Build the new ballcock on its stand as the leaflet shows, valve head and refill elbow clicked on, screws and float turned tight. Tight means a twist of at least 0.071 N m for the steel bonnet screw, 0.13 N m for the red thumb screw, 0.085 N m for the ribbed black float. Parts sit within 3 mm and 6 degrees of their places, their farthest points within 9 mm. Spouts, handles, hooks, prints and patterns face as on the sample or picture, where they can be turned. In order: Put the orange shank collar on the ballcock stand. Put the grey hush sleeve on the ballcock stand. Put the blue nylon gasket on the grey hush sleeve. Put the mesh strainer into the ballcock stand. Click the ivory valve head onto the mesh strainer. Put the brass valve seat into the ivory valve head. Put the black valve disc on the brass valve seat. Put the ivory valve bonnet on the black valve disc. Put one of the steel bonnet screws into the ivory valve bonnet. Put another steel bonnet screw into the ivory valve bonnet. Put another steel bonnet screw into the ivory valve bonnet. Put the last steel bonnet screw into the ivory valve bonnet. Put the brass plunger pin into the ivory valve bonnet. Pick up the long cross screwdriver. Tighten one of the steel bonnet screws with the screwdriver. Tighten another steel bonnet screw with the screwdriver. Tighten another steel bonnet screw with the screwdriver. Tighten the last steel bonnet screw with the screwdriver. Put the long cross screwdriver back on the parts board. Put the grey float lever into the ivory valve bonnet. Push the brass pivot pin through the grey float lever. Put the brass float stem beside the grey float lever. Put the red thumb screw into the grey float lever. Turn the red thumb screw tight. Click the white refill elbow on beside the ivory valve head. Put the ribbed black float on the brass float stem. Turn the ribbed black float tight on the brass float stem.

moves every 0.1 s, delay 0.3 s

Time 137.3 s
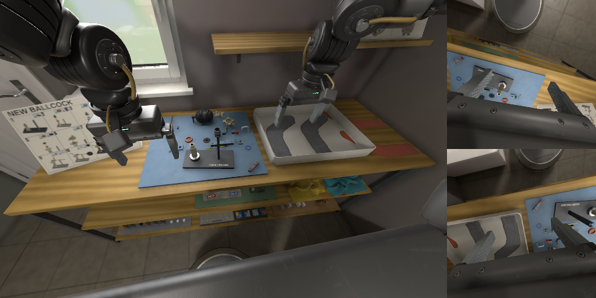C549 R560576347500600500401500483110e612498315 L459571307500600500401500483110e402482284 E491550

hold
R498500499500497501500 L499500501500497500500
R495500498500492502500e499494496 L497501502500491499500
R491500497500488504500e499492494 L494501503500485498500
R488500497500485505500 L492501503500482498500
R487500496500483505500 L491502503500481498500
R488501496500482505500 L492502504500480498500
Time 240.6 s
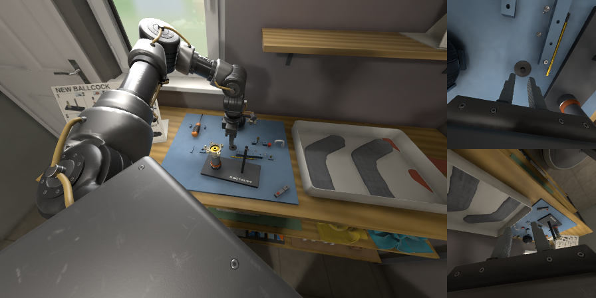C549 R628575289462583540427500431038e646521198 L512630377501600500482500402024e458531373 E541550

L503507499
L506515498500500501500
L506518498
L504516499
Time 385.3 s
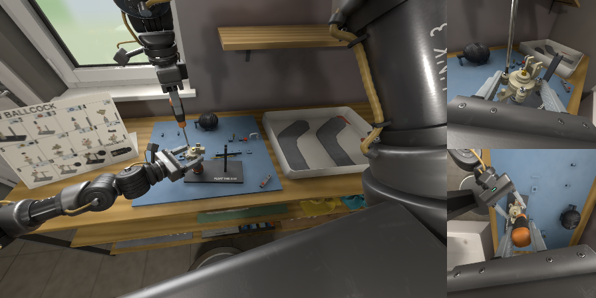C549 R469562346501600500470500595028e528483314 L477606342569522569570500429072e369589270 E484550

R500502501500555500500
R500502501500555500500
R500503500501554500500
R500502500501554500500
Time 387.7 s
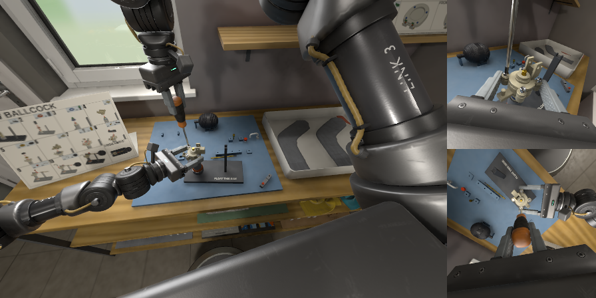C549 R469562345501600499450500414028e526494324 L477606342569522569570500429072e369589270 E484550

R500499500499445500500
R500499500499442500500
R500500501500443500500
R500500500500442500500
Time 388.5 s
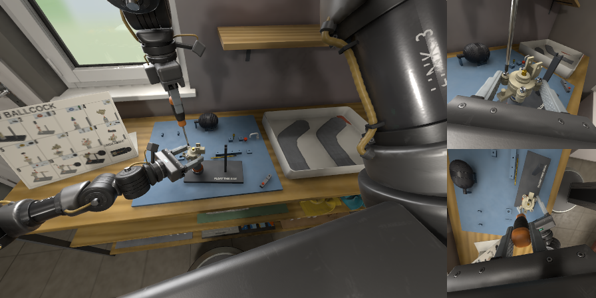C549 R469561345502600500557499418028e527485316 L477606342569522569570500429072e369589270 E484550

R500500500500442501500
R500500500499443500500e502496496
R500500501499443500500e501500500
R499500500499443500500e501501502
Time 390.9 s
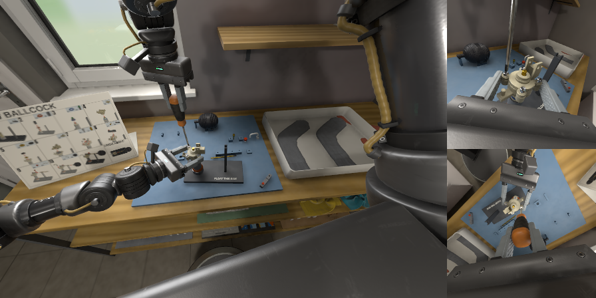C549 R469561346500600500405500530028e527479309 L477606342569522569570500429072e369589270 E484550

R500504501501537500500
R500503501501549500500
R500503501501554500500
R500503501500554500500
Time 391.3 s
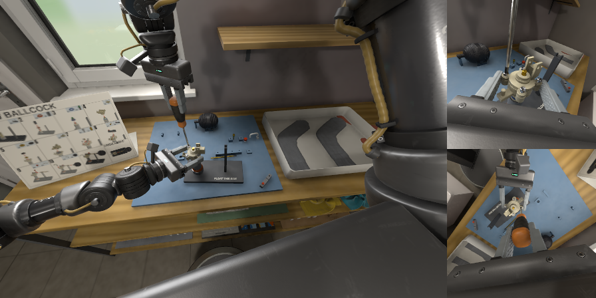C549 R469562345500600500417500556028e528481311 L477606342569522569570500429072e369589271 E484550

R500502501500553500500
R500502501501554500500
R500502501501555500500
R501502501501555500500
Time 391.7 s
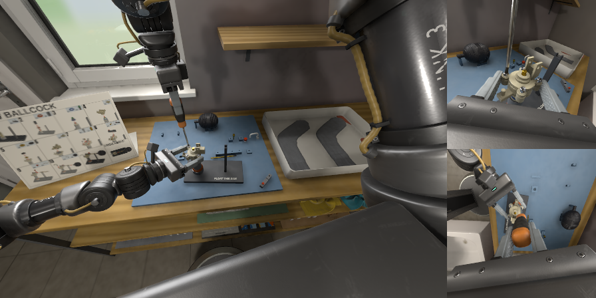C549 R469562346501600500469500595028e528483315 L477606342570522569570500429072e369589270 E484550

R501502501500554500500
R501502501501554500500
R500502501501554500500
R500502501501554500500
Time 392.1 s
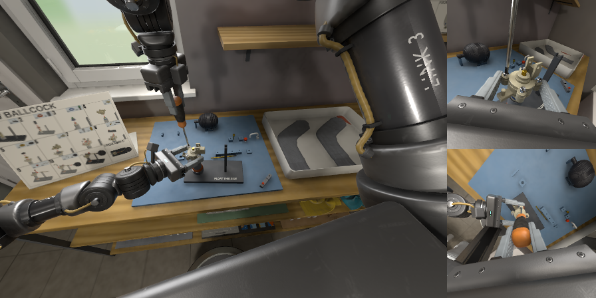C549 R469562346501600501544499590028e527487319 L477606342570522569570500429072e369589270 E484550

R500501501500554500500
R501502501500554500500
R501502500501554500500
R500502500501555500500
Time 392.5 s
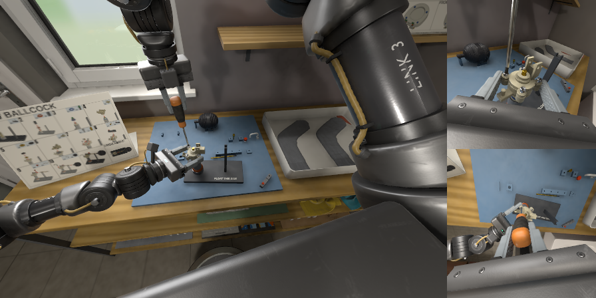C549 R469562346502600501594498534028e527492322 L477606342570522569570500429072e369589270 E484550

R500501500501555499500
R500502501500554499500
R500502501500554500500
R500502500501554500500
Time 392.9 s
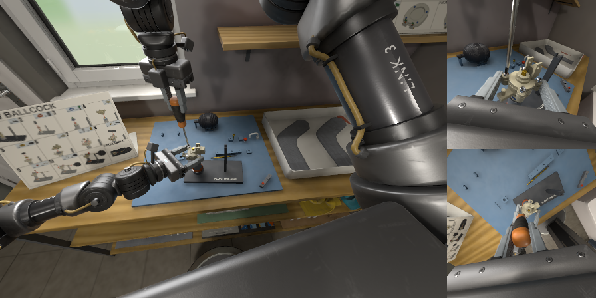C549 R469562346502600500591499459028e526494324 L477606342569522569570500429072e369589270 E484550

R500502500501553500500
R500502500500554500500
R500502501500554500500
R500502501500554500500
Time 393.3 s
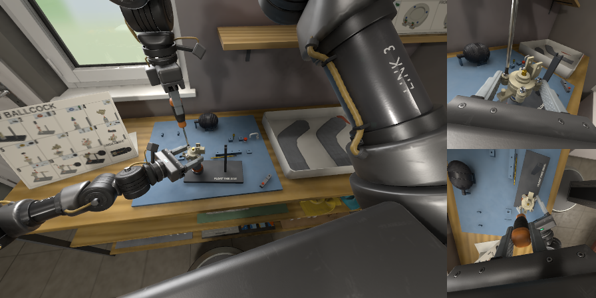C549 R469562345502600500538499407028e526494324 L477606342569522569570500429072e369589270 E484550

R500502501500546500500
R500502500500527500500
hold
hold
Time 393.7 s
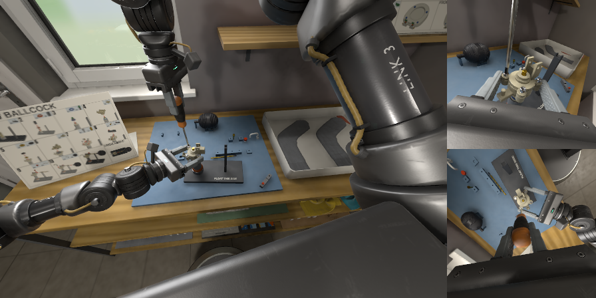C549 R469562346501600499458500409028e526494324 L477606342569522569570500429072e369589270 E484550

hold
R500497501
R499495501500496500500e498493493
R499496500500477500500e499483485
R500498500500456500500e500481483
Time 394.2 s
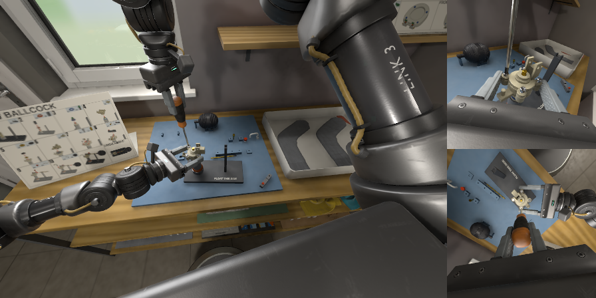C549 R469562346501600499450500413028e527494324 L477606342569522569570500429072e369589270 E484550

R501499500499445500500
R500500500499443500500
R500500501499442500500
R500499500500442500500e501487487
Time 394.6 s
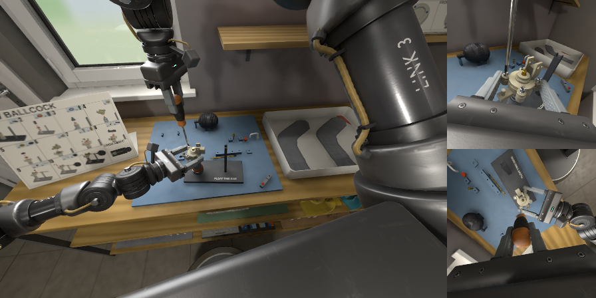C549 R469561346502600499480500402028e526489319 L477606342570522569570500429072e369589270 E484550

R500499500500443501500
R500500500499443501500
R500500501499444500500
R500500501499443500500
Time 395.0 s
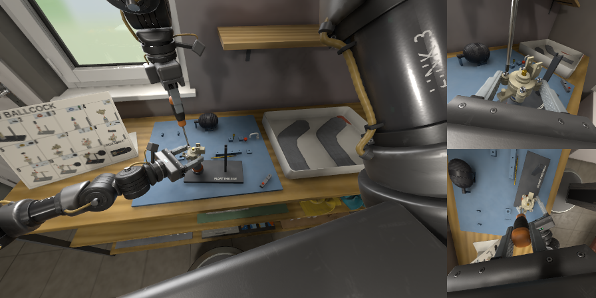C549 R469561346502600500558498418028e526484315 L477606342570522569570500429072e369589270 E484550

R500499500500442500500
R500500500500442500500e501498497
R500500500499443500500e502501502
R500500501498443500500e502502503
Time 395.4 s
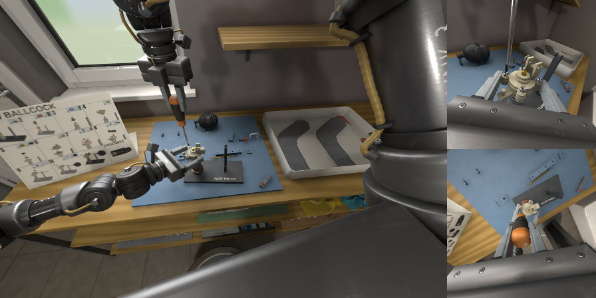C549 R469561346502600500600498496028e526480309 L477607342569522569570500429072e369589270 E484550

R500500501499443500500e501499500
R499500500499443501500e501499499
R499499500499443500500e501499500
R500500500499443500500e501500501
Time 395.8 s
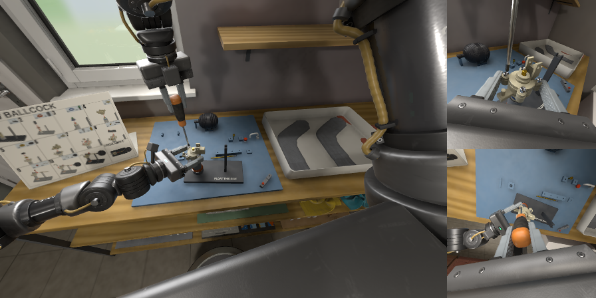C549 R469561346502600500578498563028e527480310 L477606342569522569570500429072e369589270 E484550

R500500500499442500500e501500501
R500500500499442500500e502501501
R500499500499443500500
R500500500499443500500e501500500
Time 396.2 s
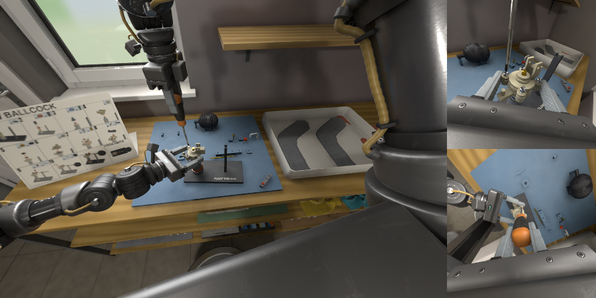C549 R469561346501600500508499600028e527480310 L477607342569522569570500429072e369589270 E484550

R500500500499442500500e501500501
R500500500499446501500
R500500500499465500500
hold
